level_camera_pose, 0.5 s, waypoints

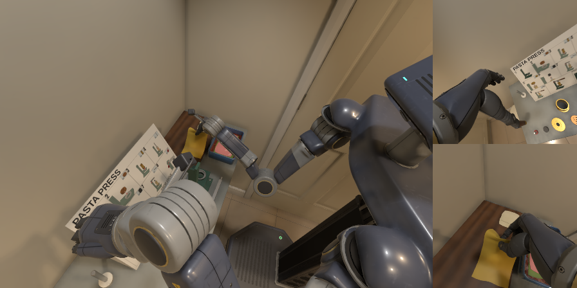R -5 718 710, -41 90 14, 32 0 95, 0, tips 16 37 124, 16 54 125, 7 44 68, -10 41 60, -22 41 55. L -123 417 120, 0 100 0, 97 0 -26, 96, tips 15 12 123, 21 -106 124, 4 -106 125, -13 -107 122, -28 -104 102. Base. Camera 1603, 9 74 66, 99 -12 0
R499680427459590514532500595000t500500500i500500500m500500500r500500500l500500500 L469604280500600500597500474096t500500500i500500500m500500500r500500500l500500500 B500500500

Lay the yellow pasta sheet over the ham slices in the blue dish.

R506654422467587537531473591000t499503499i500497499m500500499r501500499l501499500
